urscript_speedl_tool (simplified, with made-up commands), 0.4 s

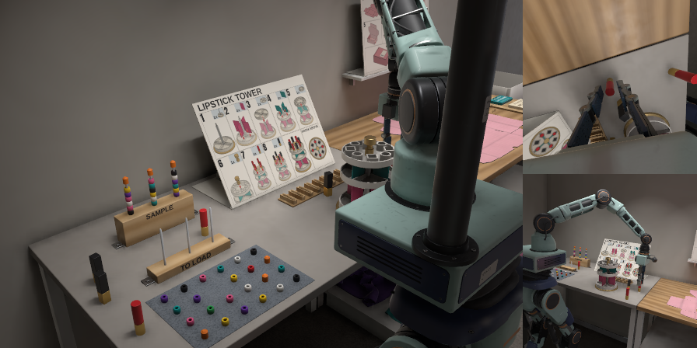R 370 598 1355, -1 100 0, 64 0 -76, 34. Base. Camera 1408, -1 43 90, 100 3 0

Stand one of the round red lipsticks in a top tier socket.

speedl(in_tool([0.001, 0.000, -0.001, 0.00, 0.00, 0.00]), a=5)
rq_move(255)
set_base([0.000, 0.000, 0.000])
